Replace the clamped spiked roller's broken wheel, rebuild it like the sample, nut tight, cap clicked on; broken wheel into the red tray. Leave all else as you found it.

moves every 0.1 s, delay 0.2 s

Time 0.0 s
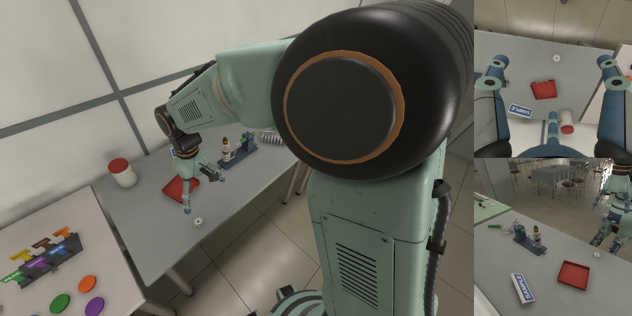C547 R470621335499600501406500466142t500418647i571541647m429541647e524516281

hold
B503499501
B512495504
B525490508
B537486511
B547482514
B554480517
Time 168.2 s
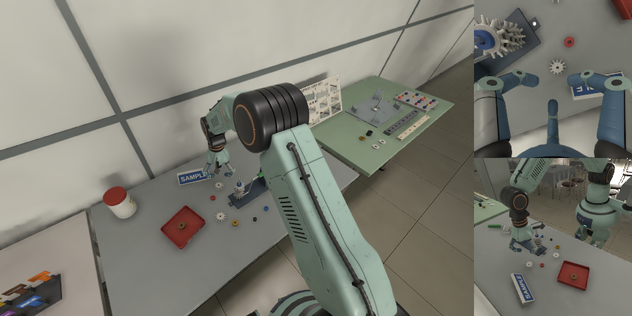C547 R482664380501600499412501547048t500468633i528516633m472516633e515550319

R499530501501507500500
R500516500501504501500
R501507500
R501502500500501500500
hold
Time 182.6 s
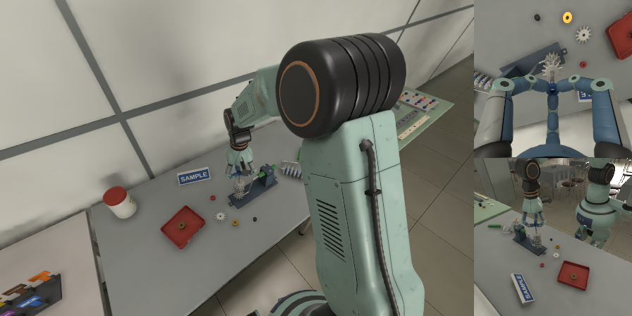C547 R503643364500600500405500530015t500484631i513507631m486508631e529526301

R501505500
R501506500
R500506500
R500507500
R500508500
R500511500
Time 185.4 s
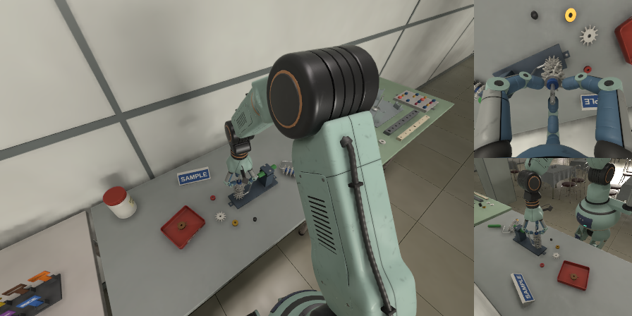C547 R503652364500600500405500530032t500476633i520512632m479512633e527530306

R496476496500497500500t500491500i508504501m493504500
R492485491500494500500
R482500480499492500500m496502500
R472515470499491500500
R469531467500490500500
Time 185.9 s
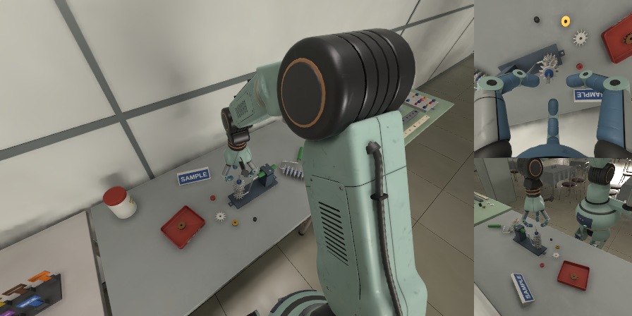C547 R501641361500600500403500525047t500468633i527516633m473516633e529524299

R473542470500491500500
R479550477500491500500
R484554483500491500500
R489552488500492501500
R493548491500492501500
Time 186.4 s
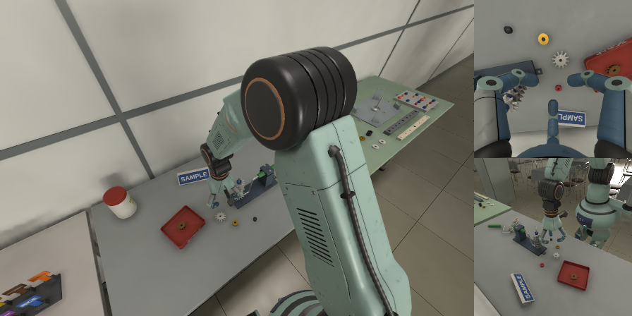C547 R487661346501600500400501507049t500467633i528516633m472516633e519529301

R497538495500494500500
R499527499500496500500
R500516500
R500507500500499501500
hold
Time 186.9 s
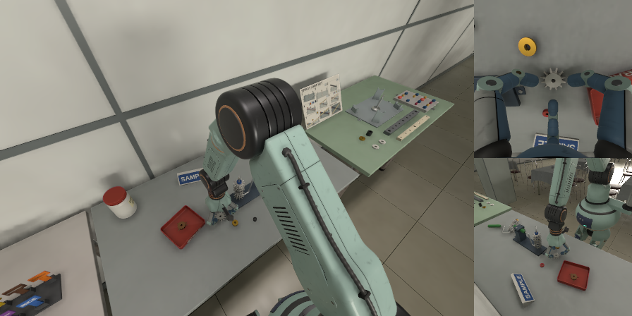C547 R484682342501600500400501496049t500467633i528516633m472516633e509543310

hold
hold
R500506500
R500512499
R500512499
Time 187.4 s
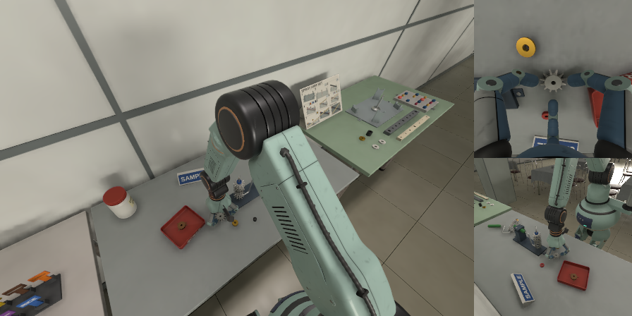C547 R484683343500600500400500496049t500467633i528516633m472516633e509544311

R500507500
hold
R500501500
Rt500505500i496497500m504497500
hold
hold
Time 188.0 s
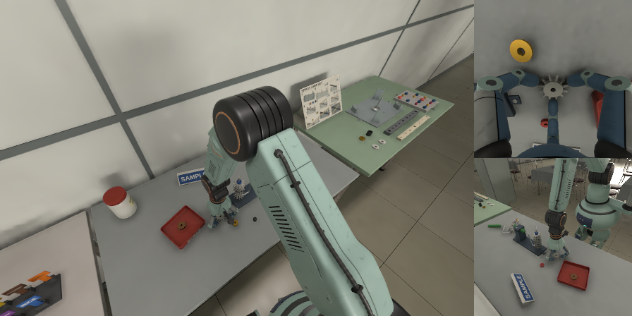C547 R484688342500600500400500496049t500467633i528516633m472516633e508547313

Rt500504500i495497500m505497500
Rt500507500i495497500m505497500
Rt500502499i499500499m501500499
Rt500503498i496498497m503498497
Rt500504497i495497496m505497496
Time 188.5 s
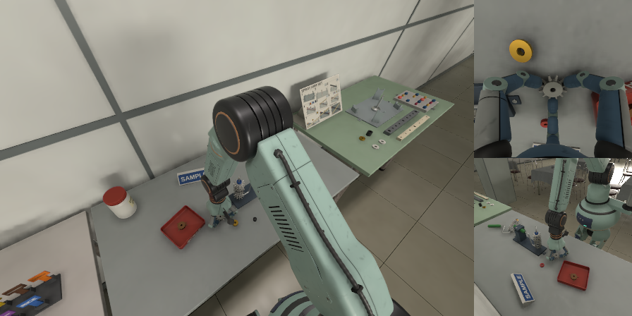C547 R484688342500600500400500496037t500474633i523513634m477513634e508547313

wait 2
Ri495497498m505497498
hold
Rt500505498i494496497m506496497
R500500500
R500495500
R500488500
R500479500t500506498i493496497m507496497
